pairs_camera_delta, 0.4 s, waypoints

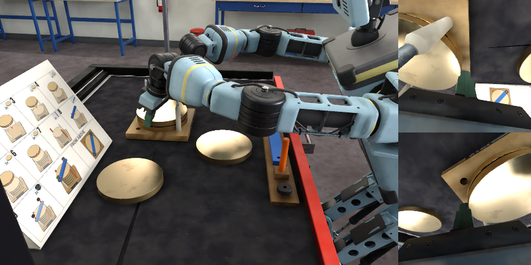R -86 -120 1136, -32 73 60, -38 48 -79, 0. L -161 -31 989, -32 73 60, -39 47 -79, 0. Base. Camera 528, -1 -87 -50

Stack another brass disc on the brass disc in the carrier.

R: position x=-1 y=+9 z=-12 rotation rx=-1.9 ry=-1.8 rz=+0.3 | L: position x=+10 y=-7 z=+14 rotation rx=+2.0 ry=+2.0 rz=+0.5 | base forward=+0 left=+0 turn_left=+0.0
